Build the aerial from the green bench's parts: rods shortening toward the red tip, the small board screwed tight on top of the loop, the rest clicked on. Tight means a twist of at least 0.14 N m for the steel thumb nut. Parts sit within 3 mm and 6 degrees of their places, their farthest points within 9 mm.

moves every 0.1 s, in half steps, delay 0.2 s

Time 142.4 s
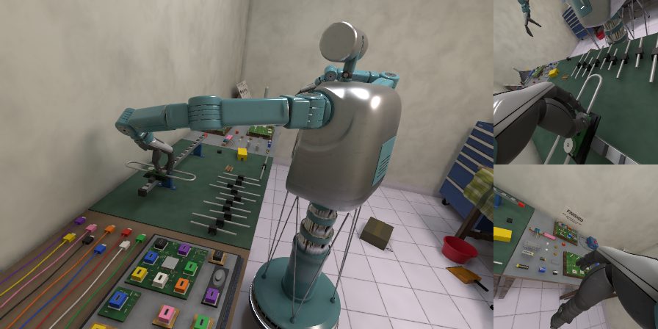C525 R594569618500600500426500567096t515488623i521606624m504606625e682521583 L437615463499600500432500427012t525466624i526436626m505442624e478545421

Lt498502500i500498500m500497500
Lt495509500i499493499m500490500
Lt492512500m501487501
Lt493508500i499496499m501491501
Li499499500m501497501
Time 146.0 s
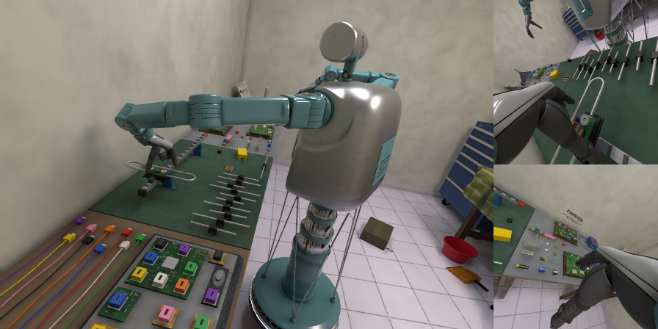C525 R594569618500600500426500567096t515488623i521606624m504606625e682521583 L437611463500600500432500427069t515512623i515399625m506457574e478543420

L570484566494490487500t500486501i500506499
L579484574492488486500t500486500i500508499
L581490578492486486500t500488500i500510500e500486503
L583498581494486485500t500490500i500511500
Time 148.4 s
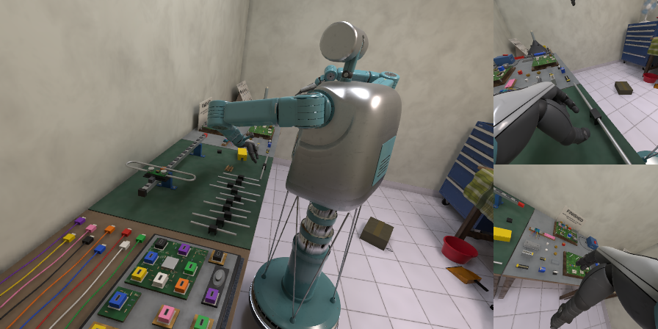C525 R594569618500600500426500567096t515488623i521606624m504606625e682521583 L533632550556582487478500402022t515479624i516427625m506456574e486560472

L506510498
L500502500
L500500500
hold
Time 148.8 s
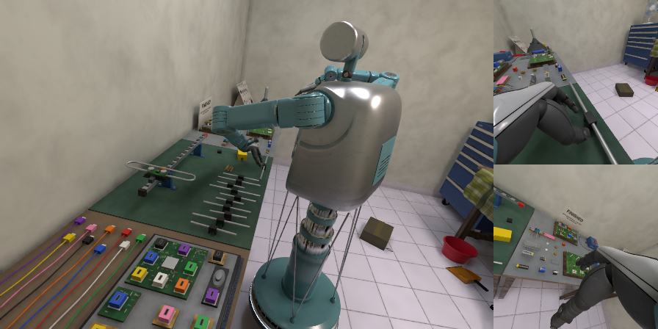C525 R594569618500600500426500567096t515488623i521606624m504606625e682521583 L538637552557581488480500402022t515479624i516427625m506456574e489564474

hold
L507510500
L516522499
L519528496
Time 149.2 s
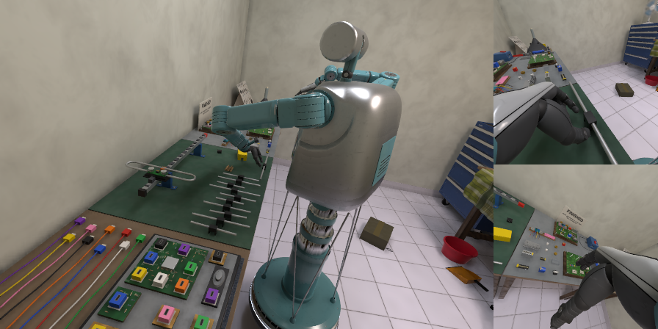C525 R594569618500600500426500567096t515488623i521606624m504606625e682521583 L538638552557581489480500402022t515479624i516427625m506456574e489564474

L517524496
L509514499
hold
hold
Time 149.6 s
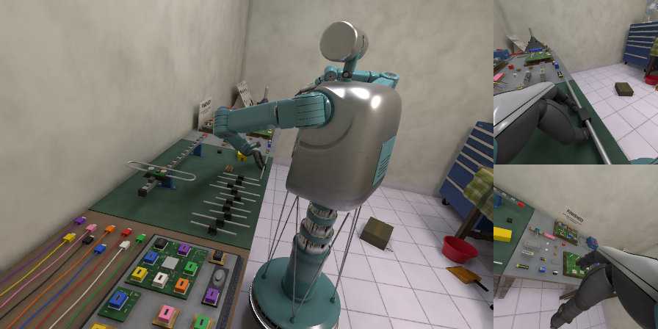C525 R594569618500600500426500567096t515488623i521606624m504606625e682521583 L541642551557581489480500402022t516479624i516427625m506456574e490567475

Lt499498500i500503500
Lt499496500i499505500
hold
Lt499495500i500505500
Lt499496500i500506500
Lt499496500i500507500
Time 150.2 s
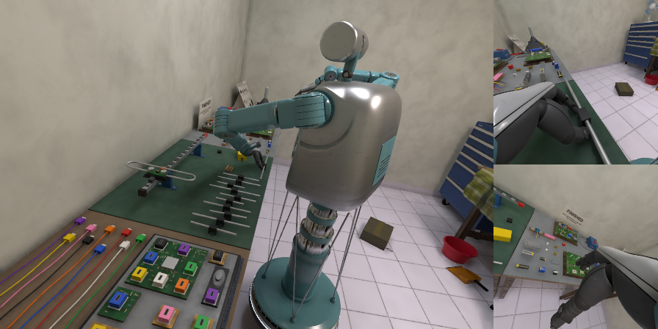C525 R594569618500600500426500567096t515488623i521606624m504606625e682521583 L541642552557581489480501402019t516476624i515430626m506456574e491567475

Lt499495500i500507500
Lt499495500i500508500
Lt500495499i501508498
Lt501484495i503518493m500500498
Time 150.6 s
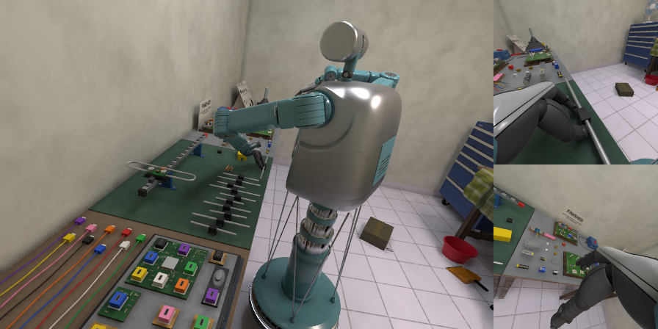C525 R594569618500600500426500567096t515488623i521606624m504606625e682521583 L541642552557581489480501402014t516474625i515434627m506456574e491567475

Lt502474490i505527488m500500497
Lt502471489i505528488m500500497
L499500498m500500497
L489488498m500500497
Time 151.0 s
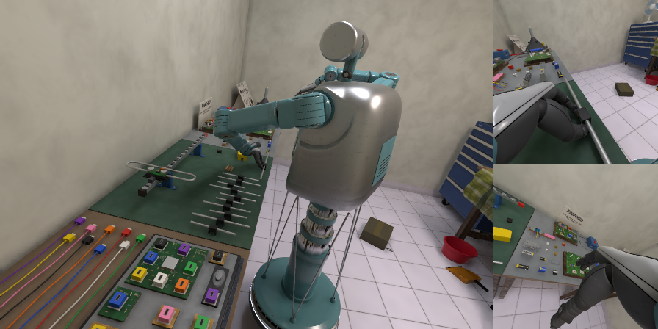C525 R594569618500600500426500567096t515488623i521606624m504606625e682521583 L541642551557581489480501402011t516472624i516437625m506456572e491567475

L472470495500498500500m500500497
L451456478500488500500t502479493i504521492m500500497
L434454454500480500500t500486496i502514496m500500497e451446437
L424458433499474498500t500487496i502513496m500500497e449442416
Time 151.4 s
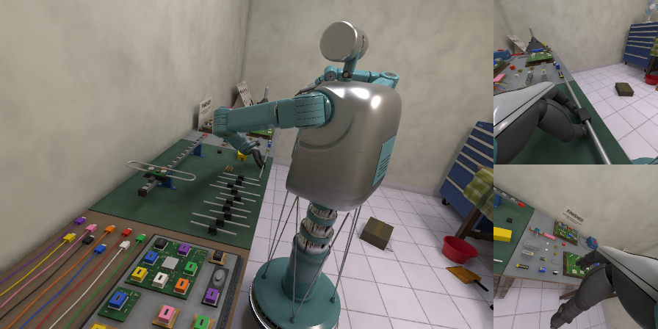C525 R594569618500600500426500567096t515488623i521606624m504606625e682521583 L538638551557581489481500402011t516472624i515437625m506456568e487563471

L422460423499470498500m500500497
L422462420499468498500m500500497
L424464419500468500500t502484496i503516495m500499498
L422466420500470500500t502481494i503519493
